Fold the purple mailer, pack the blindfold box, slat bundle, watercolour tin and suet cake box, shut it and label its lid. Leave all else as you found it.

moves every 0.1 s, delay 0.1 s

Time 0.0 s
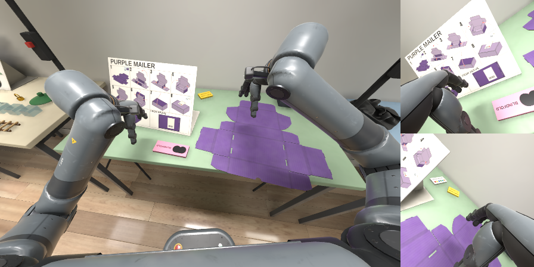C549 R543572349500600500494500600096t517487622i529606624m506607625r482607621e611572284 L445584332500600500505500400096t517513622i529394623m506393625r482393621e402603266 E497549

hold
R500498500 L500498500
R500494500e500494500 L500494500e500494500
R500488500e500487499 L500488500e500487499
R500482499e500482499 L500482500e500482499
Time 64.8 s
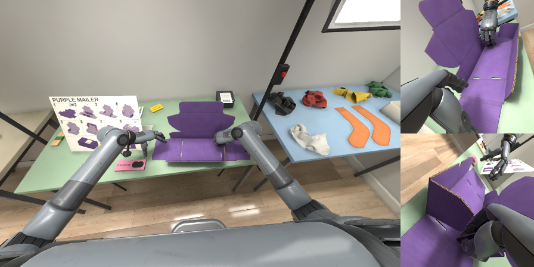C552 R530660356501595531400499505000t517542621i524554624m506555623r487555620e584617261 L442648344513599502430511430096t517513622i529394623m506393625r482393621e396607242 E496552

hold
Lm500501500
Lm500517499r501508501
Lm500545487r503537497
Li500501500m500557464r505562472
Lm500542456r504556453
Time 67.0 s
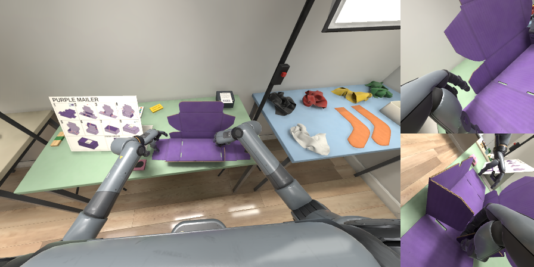C552 R530660356501595531400499505000t517542621i524554624m506555623r487555620e584617261 L445655358525594521471528409053t517501624i528405625m506456575r487460567e414619238 E496552

L503503515501499500500t500497499i500503499
L503503515502498500500t500496497i500505496
L504502515t500494494i500506494
L507502514500499500500t500490498i499507500m500500499r500500499
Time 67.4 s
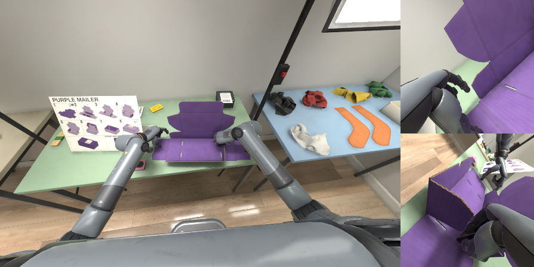C552 R530660356501595531400499505000t516542621i524554624m506555623r487555620e584617261 L446656365525594524473530409046t517496622i527412623m506456575r487460567e417619244 E496552

L513502510499499500500t501484498i499514499m500500497r500500497
L521501504498498501500t500499496i500501496m500500501r500500501
L521500495498499502500t500496499i500506497m500500499r500500499
L513499486497502503500t500488498i499512497m500500498r500499498
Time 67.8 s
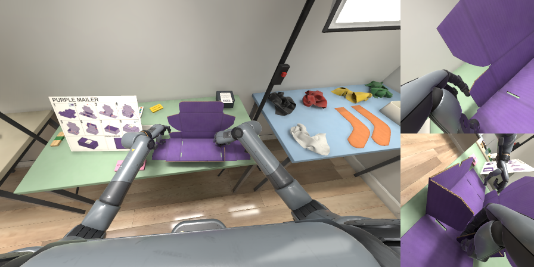C552 R530660356501595531400499505000t517542621i524554624m506555623r487555620e584617261 L452656367524594523475529408028t518484619i526423621m506456573r487460565e421620246 E496552

R503509502 L506500480495505506500t500506501i501496500m500500501r500500501
R502505502 L503500477494509509500t500505500i501496499m500500501r500500501
R502503502 L507501477494512509500t500509500
L512501478497514508500t500504500i501497501
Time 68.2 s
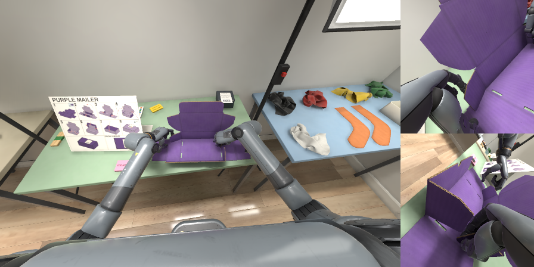C552 R530659356501595530400500505000t516541622i524554624m506555623r487556620e584617261 L455655358517597516466521408032t517487619i527421619m506456574r487460566e420620242 E496552

L518502482501515507500t500507502i501493504m500500501r500500501
R501503500 L522504487503514507500t500507503i501493505
R501505500 L525504494503513506500t500506504i501495505
R500508500 L527503502502512505500i501494504
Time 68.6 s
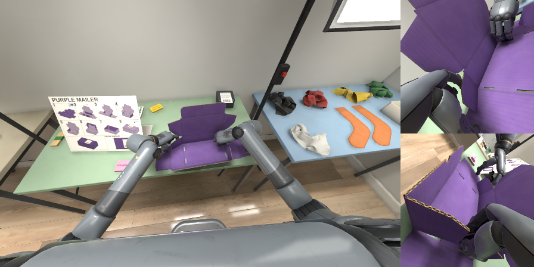C552 R530659356501595530400500505000t517541622i524555624m506554623r487554620e584617261 L462656350508599513446516417042t517494620i527414622m506456575r487460567e415619241 E496552

R499510500m500494497r500498499 L527503509502510505500
R498512500 L527504514501508506500i500496501
L527504518500507507500t500497500i500497500
L527503521499505508500t500488500i499506500m500500498r500500499
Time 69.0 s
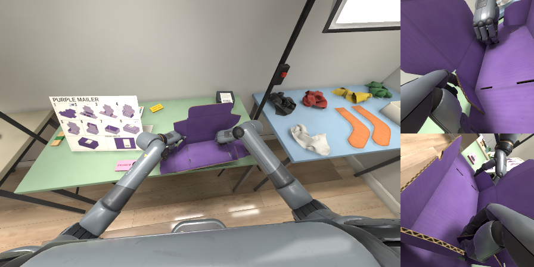C552 R533659357503595531400501507000t517538622i524553623m506550621r487551619e585617261 L471657355504599516434515426050t517499623i528410626m506456575r487460567e418618251 E496552

L525503517498503507500t501478499i499517499m500500497r500500497
R493512496498499501500 L519502509499502506500t503466496i498528496
R492512495t505536482i499484492 Lt505466496m500500497r500500497
Lt506474498i500508499m500500497r500500497
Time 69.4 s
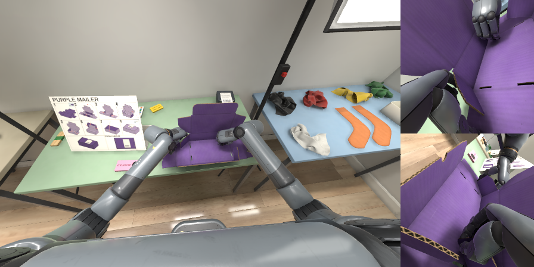C552 R533659357503595531400501508000t517535623i524552623m506547620r487551619e585617260 L474658359500599515432511427041t512497623i526424626m506456573r487460565e420618255 E496552

L514499500t506483499i500499500m500500497r500500497
R490512496 Lt508488500i501494501m500500497r500500497
Lt507492501i501491501m500500497r500500497
L514500501500501503500t507494501i501489501m500500497
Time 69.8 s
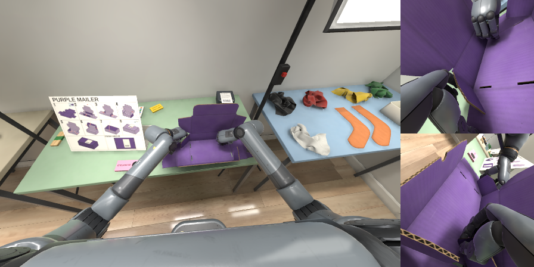C552 R533659357504595532400501508000t516534623i524551623m506547620r487551619e585617261 L474658360500599515432511428039t510495622i526424625m506456569r487460561e420618256 E496552

L516500498t507495501i501490500m500500497r500499498
L524499490497501501500t507496500i501491499
L534498481495501499500m500500501r500499500
L536496478495500498500t506493500i501494499m500500501
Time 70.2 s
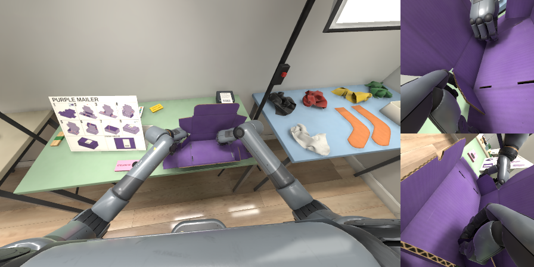C552 R532660356503595531400501507000t516540622i524547621m506550621r487550618e584617260 L478658356501599513431510428043t513496623i527417626m506456565r487459558e422619254 E496552

Ri499490495m500495498r500502501 L529494478496501497500t503494498i500498500
Rt508526487m500495498r500503502 L512494479497504497500t501496498i500498500r500500501e500503489
Ri500495498r500503502 L496495481498507498500t500498498i500496499m500500502r500500502
Rm500493497 L488496487499507499500t500502500m500500503
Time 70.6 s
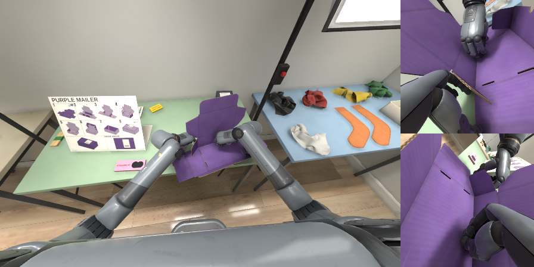C552 R530660356502595531400500506000t513546620i523542618m506553623r487548618e583617260 L484656346506600507430509429039t517491621i527415626m506456567r487458559e421620249 E496552

R498507501i499494497m500491496r500501501 L492497496t500506503i501496499m500501508r500502507
Rt508525486i499493497 Lt500506503i500496499m500500506r500501506
Lm500500505
R500500500500500500500t507519491i500495499m500492497 L501500500500500500500i500497499
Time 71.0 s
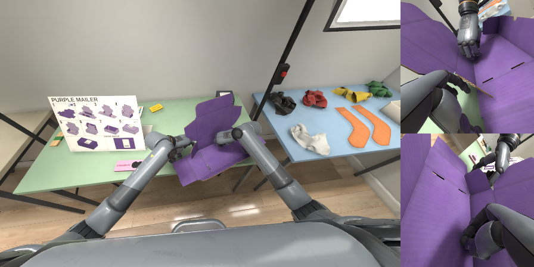C552 R530661356502595530400500506000t513547620i523543619m506554623r487549619e583617260 L481656344507600506427509432046t517497623i527412625m506457574r487460566e418619247 E496552

Rt505512495i500500501m500495499r500502501 Lr500500501
R500502501t504505498i500503502m500498500r500503501 L500500501i500497500
Rt503498500i501507503m500500501r500503502 Li500498500
R501503500t502495501i501509504m500501501r500504502
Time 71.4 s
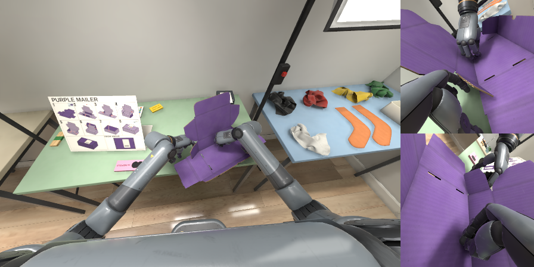C552 R530660356502595530400500506000t513545621i523544621m506554624r487549619e584617260 L481656343507600506427509432048t517497624i528409624m506456575r487460567e418619247 E496552

L499499500
Rr500502501 L492497497500503500500i500501501
L483496493500505501500
Rt502498500i501509503 L474497491500506501500
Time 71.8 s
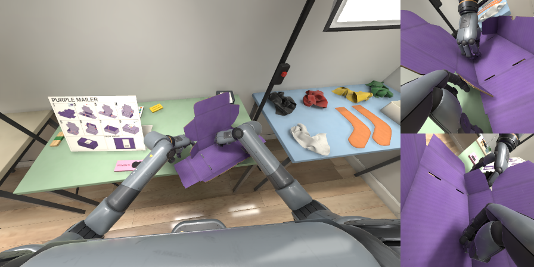C552 R531661355502595530400500506000t512541621i523546622m506555625r487552621e584617260 L479655343507600506425509434048t517497624i528408625m506456575r487460567e415618246 E496552

Rm500499499 L468498490500505500500i500501500
L468496484499501500500
Rt501506498i500501500m500497498r500499500 L471494479499496501500
Rt503519492i499493497m500494497r500497499 L477493478499494501500
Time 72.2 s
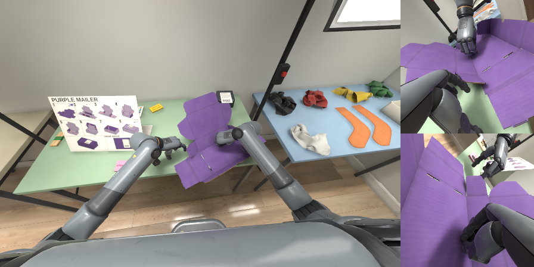C552 R531661355502595530400500506000t513540621i524550623m506554624r487552621e584617260 L468654338507600506422509438048t517497624i528410625m506456575r487460567e408615241 E496552

Rt505530485i499486493m500491496r500495498 L483493481499494501500
Rt504522489i499489495m500493497 L491496490
Rt503512495i500494498m500495498r500499500 L497499497
Rt503503498i500499500m500497498r500502501
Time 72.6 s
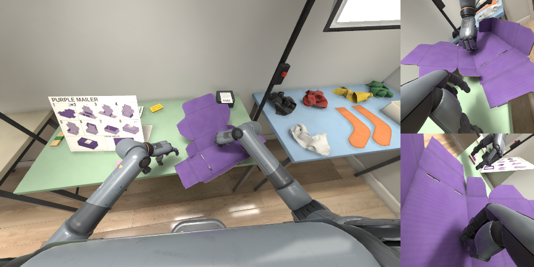C552 R531661356502595530400500506000t512547619i524548623m506554625r487548619e584617260 L460651330505600505427507432048t517497624i528410625m506456575r487460567e404613232 E496552

Rt502496501i500504502m500499500r500503501
Rt502493501i500506502m500500501 L500500501
Rt501495501
L499499500
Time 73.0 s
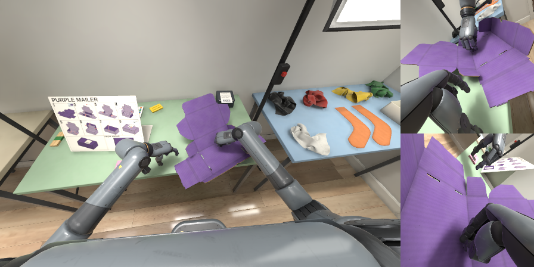C552 R531661356502595530400500506000t513541620i524549623m506554625r487550620e584617260 L460651330505600505427507432048t517497624i528410625m506456575r487460567e404613232 E496552

Rm500500499r500501501 L499499499
Rt502509497i500499500m500497498r500499500
R499501501t504522490i499492496m500493496r500498499 L499500500500499500500
Rt505530484i499486493m500490495r500495498
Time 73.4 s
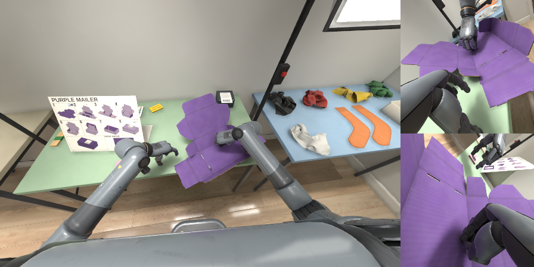C552 R531661356502595530400500506000t514540620i524550623m506554624r487551621e584617260 L460651330505600505427507432048t517497624i528410625m506456575r487460567e404613231 E496552

Rt504522489i499490495m500493496r500497499
R501500500t504516492i499492496m500494497r500499500 L501495499
R502497498t503505497i500500499m500498498r500505501 L501482497
R503494497t501490502i501511503m500505500r499509501 L500472493t500501500e497498499
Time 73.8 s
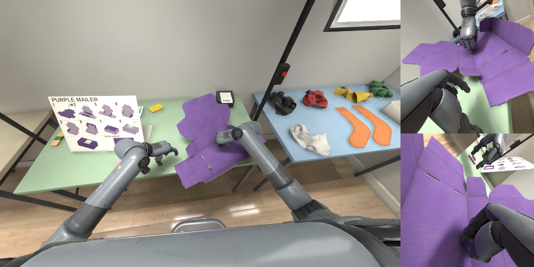C552 R531661355502595530400500506000t513547618i524548623m506554624r487547619e584617260 L460650330505600505427507432048t517497624i528410625m506456575r487460567e404613231 E496552

R503493498t499481503i501517504m500510501r499513501 L497471488499498502500
R503494498t500483503i501514503m500508501 L495477482498495504500
R503495498t501485503i501511501m500508501r499510501 L491485476497491507500
R503497498499499500500t502493502i500504500m500504500 L490490474496489509500i500499500
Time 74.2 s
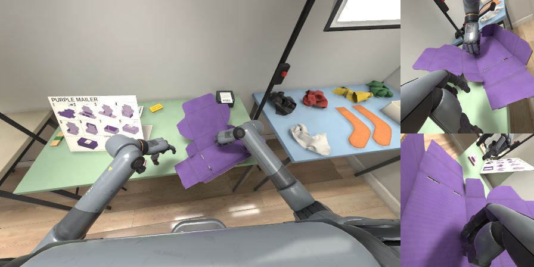C552 R532658355502595530400500506014t513533621i525563626m506562625r486559620e585617259 L458639325502600504430504429048t517498624i528410625m506456575r487460567e402612228 E496552

R503497498498498500500t502494502i500504500m500505500r499507500 L491494477496490508500
R503498499497497499500i500503499m500504500 L493497483497493506500
R503499500496496499500t501496501i500504499m500505500r500505500
R502499500496496499500t501498500m500503500 L499500498500499501500
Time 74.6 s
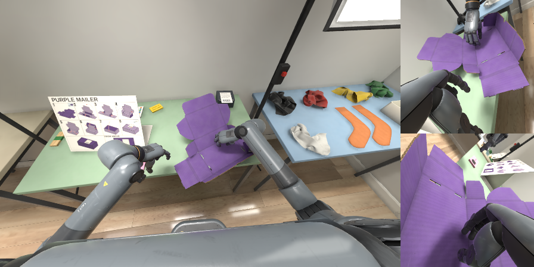C552 R533657354502596528400501503028t515524623i525569626m506568625r486567621e586616260 L454636315491600499441494420049t517498624i528409625m506456575r487460567e401610222 E496552

R503499500497496500500t501496500i500504500m500504500r500505500
R503499499496496500500
R504499500496496499500t501495500i500505499m500505499r499506500
R504500500497496499500t501497500i500503499r500503500
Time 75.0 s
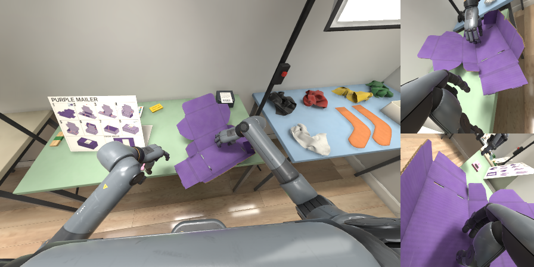C552 R534656353501598522400502496037t516520623i526573625m506573625r485573621e587614265 L454635314490599499442493419049t517498624i528409625m506456575r487460567e401610221 E496552

R503500499496496499500t501496501i500505500m500505500r500505500
R503499499496496499500i500503500
R504499499497496499500t500495500i500505500m500505500r499506500
R504500500497496499500t500497500i500503500m500503500r500503500
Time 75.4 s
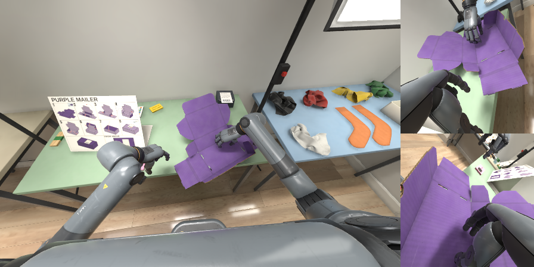C552 R536656353501599517401503490046t517515624i526578625m506578625r485578621e588612268 L454636314490599499441493419049t517498624i528409625m506456575r487460567e401610221 E496552

R503500500496496499500t500494500i500505500m500505500r500505500
R503499500496496500500t500497500i500502500m500503500r500503500
R504499499496496500500t500494500i501505500m500506500r499506500
R504499499496496499500t500497500i500503500m500503500r500503500
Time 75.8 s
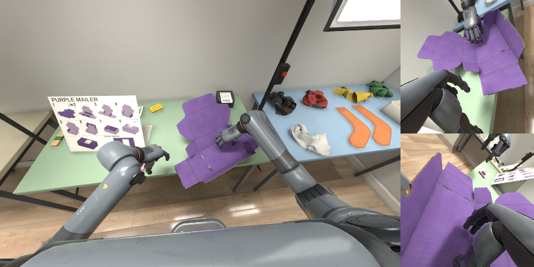C552 R537656353501599511401503484056t517511624i527583625m506583625r484583621e588610271 L454636314490599499441493419049t517498624i528409625m506456575r487460567e401610221 E496552

R503500499497496499500t500494500i501506500m500506500r499506500
R503500500497496499500t500497500i500503500m500503500r500503500
R503501500496497499500t500494500i501506500m500506500r499506500
R503501500496497499500t500496500i500503500m500503500r500503500
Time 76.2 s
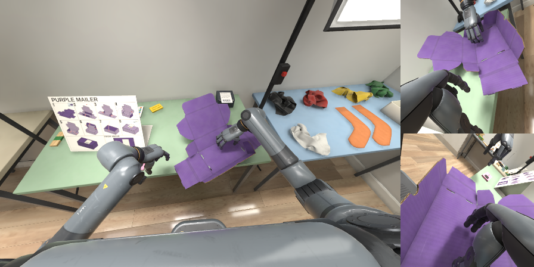C552 R539656352502600507402503478066t517506624i527588625m506588625r484588621e587609274 L454636314490599499441493419049t517498624i528409625m506456575r487460567e401610221 E496552

R502501500496496499500t500494500i501506500m500506500r499506500
R502501499497496500500m500504500r500503500
R502503499t500494500i501506500m500506500r499506500
R502505499
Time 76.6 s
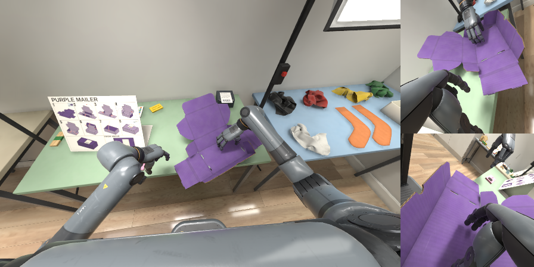C552 R540657352502600502404503473077t517500624i528594625m506594625r483594621e587608277 L454636314490599499441493419049t517498624i528409625m506456575r487460567e401610221 E496552

R501507499t500495500i500505500m500505500r499506500
R501507500t500496500i500504500m500504500
R500507500t500495499i500505500m500505500r500505500
R500505500
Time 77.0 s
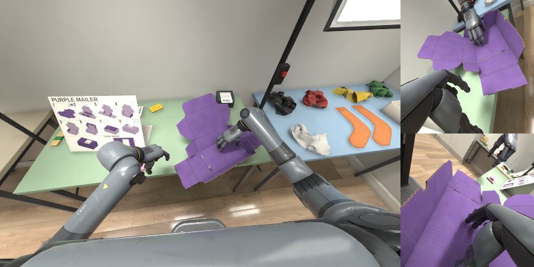C552 R540660352502600501404503472090t516494624i528600625m506599625r483600621e586608277 L454636314490599499441493419049t517498624i528409625m506456575r487460567e401610221 E496552

R500503500500500499500
hold
Rm500502500
hold
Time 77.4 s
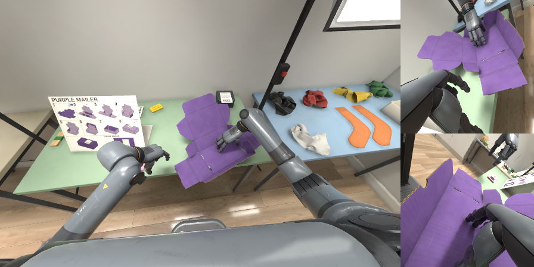C552 R540661352502600502404503472096t516490623i529603624m506602625r482603621e586608277 L454636314490599499441493419049t517498624i528409625m506456575r487460567e401610221 E496552

hold
hold
L500500500
Rm500502500 L500500499
hold
Rm500503500
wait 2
R500504500
R500506500
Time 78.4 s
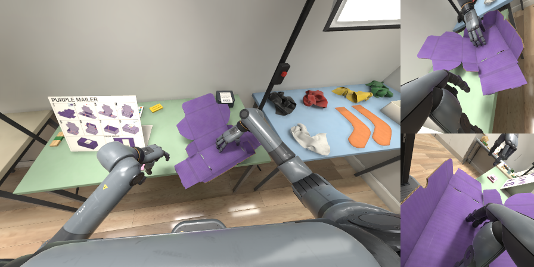C552 R540661352502600502404503472096t516490623i529603624m506603625r482603621e586608277 L454635314490599499441493419049t517498624i528409625m506456575r487460567e401610221 E496552

hold
R499506500 L500501501
R496506501499502499500
R491505502500504498500
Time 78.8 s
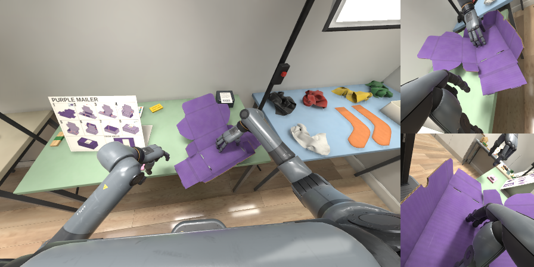C552 R540661352501600502404502472096t516490623i529603624m506603624r482603621e586608278 L454636314490599499441493419049t517498624i528409625m506456575r487460567e401610222 E496552

R486505503500506498500
R483505504500508498500
R481506504500509498500
R480506505500510498500m500504500
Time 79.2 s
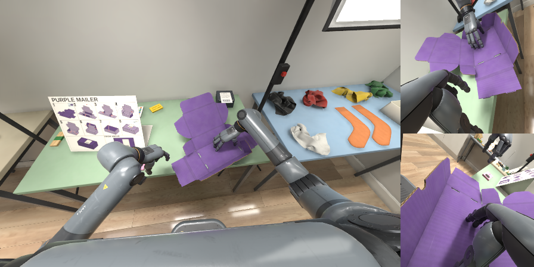C552 R535661353501600501402501480096t516490623i529603624m506602624r482603621e584609278 L454636314490599499441493419049t517498624i528409625m506456575r487460567e401610221 E496552

R479506505500510498500m500504501
R478506505500511498500m500505501
R477506505499511498500
R478506504499510498500m500506500
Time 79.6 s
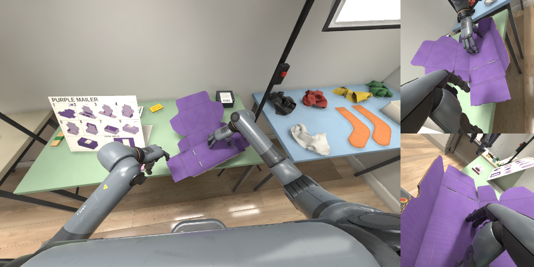C552 R527661356501600502400501494095t516490623i529603624m506601624r482603621e580611277 L454636314490599499441493419049t517498624i528409625m506456575r487460567e401610222 E496552

R479506504500509498500m500507500
R482506504500509498500
R484506503499508498500
R486506502499506498500
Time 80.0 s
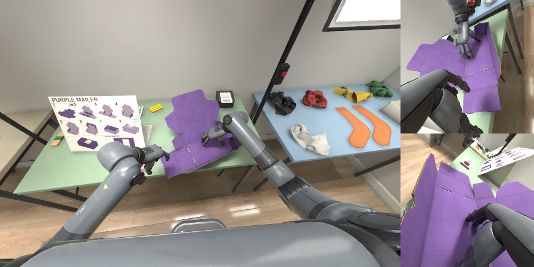C552 R518661357501600501400501508096t516490623i529603624m506603624r482603621e576613277 L454636314490599499441493419049t517498624i528409625m506456575r487460567e401610222 E496552

R491506501499504498500m500506501
R496506501
hold
R499506500
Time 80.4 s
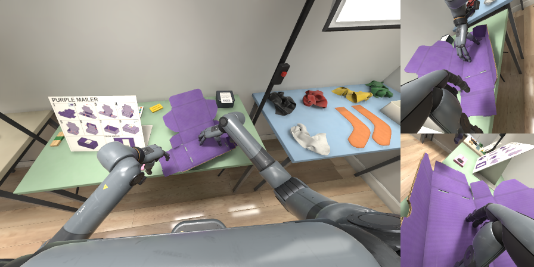C552 R515661358500600501401500514096t516490623i529603624m506604625r482603621e574614277 L454636314490599499441493419049t517498624i528409625m506456575r487460567e401610222 E496552

Rm500504500
R500509500499500500500
R500510500500500503500
R500510500
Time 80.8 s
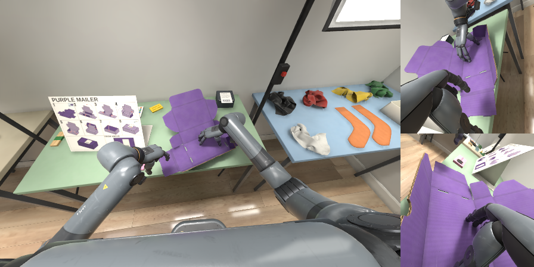C552 R515661358498600502401498514096t516490623i529603624m506604625r482603621e574614276 L454636314490599499441493419049t517498624i528409625m506456575r487460567e401610222 E496552

hold
Rt501502501m500501500
R501509499m500500499
R501509499499502499500t501503501m500499500
R500509498498504499500t501501500i500499500m500501500
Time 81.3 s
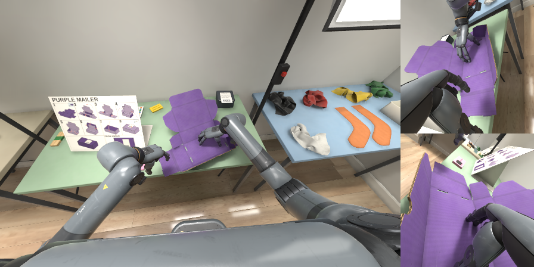C552 R514662358497600502401496514096t517489622i529603624m506607624r482603621e574614276 L454636314490599499441493419049t517498624i528409625m506456575r487460567e401610222 E496552

R500509498498507499500t501510503i500494502m500496501
R499510497499509500500t502521504i499490502m500491501 L501500502
R499510497499510499500t503518504i500492502
R498510496498510499500t504520504i500493501
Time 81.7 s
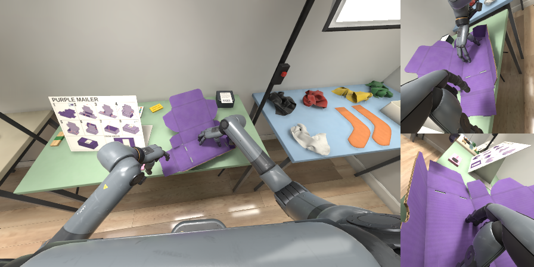C552 R514662358497600503403496524094t512490622i528598626m506605624r482603621e574616272 L454635314490599499441493419049t517498624i528409625m506456575r487460567e401610222 E496552

R497511496499510500500t505513503i500498501m500495501
R497511496499510500500t505507502i500501500m500497501
R497511495499510501500t506504502i500503500m500500501
R497511496499510501500t506501501i501505499
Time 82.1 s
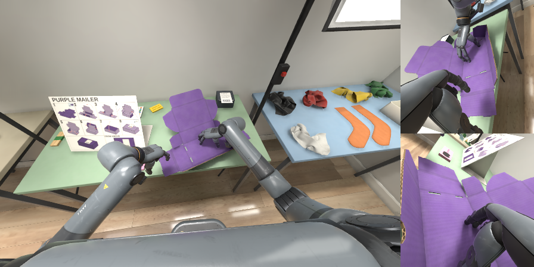C552 R513661357498600503406497535086t511495623i528595627m506601624r482603621e573618270 L454635314490599499441493419049t517498624i528409625m506456575r487460567e401610222 E496552

R497510496498509500500t507500501m500501500 L499501501
R498510496498508500500t506500501i500504499m500502500
Rt505500500
Rt505500500
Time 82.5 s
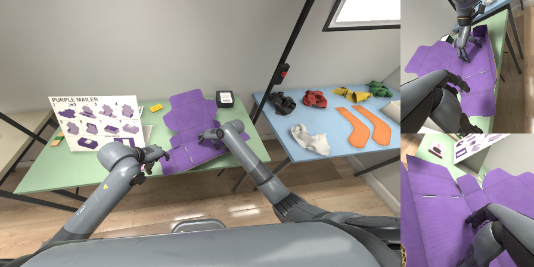C552 R512662356498600503411496546090t512493623i528599626m506600624r482603621e571619266 L454636314490599499441493419049t517498624i528409625m506456575r487460567e401610222 E496552

Rm500503501
R500510498499502500500t505500501i500501500
hold
R501510498498501500500
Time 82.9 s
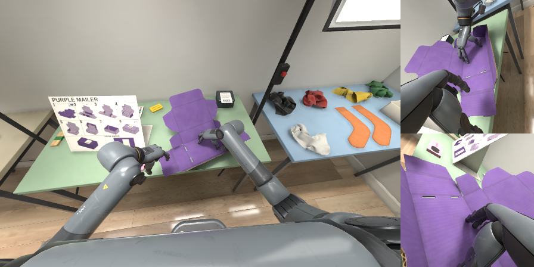C552 R512662356498600504412496547092t512491622i529601625m506599624r482603621e571620265 L454636314490599499441493419049t517498624i528409625m506456575r487460567e401610222 E496552

Rm500504500
hold
L501501501t500501500
R500506499497501498500 L512504493500502498500e510505492
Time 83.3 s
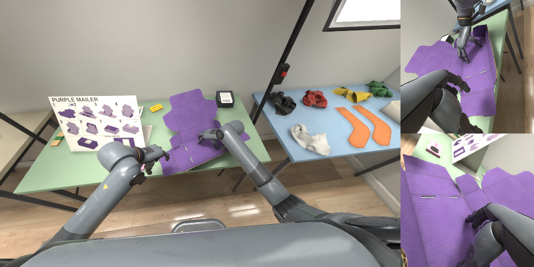C552 R512662356497600503412496547092t512491623i528601625m506599624r482603621e571620265 L454636314490599499441493419049t517498624i528409625m506456575r487460567e401610222 E496552

R500501499496501495500 L526508484500505497500t500502500i500499500e541520478
R500500499 L537511476500506496500e575529464
R500501499498500498500m500502500r500499500 L542512473500507495500i500498500e578519460
Rt500499500i500502500m500503501r500500499 L537512475501506495500t500501500e548503468
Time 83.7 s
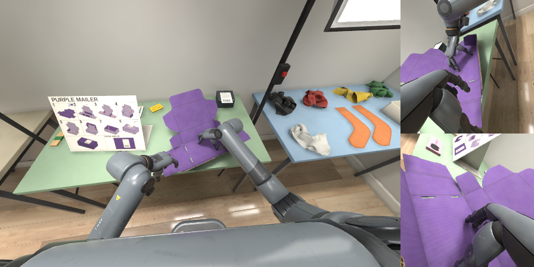C552 R512661355501600501412501548093t516492623i528601625m506601624r482603621e571619266 L466639306495600499436497423051t517500624i528408625m506456575r487460567e418618212 E496552

R500502500499499499500m500503501r500500499 L528513481500505496500e518495478
Rr500501500 L515520489500503498500e504495487
R499503500499498499500m500503500 L505527498e500496492
R500503500 L500527503e499499498
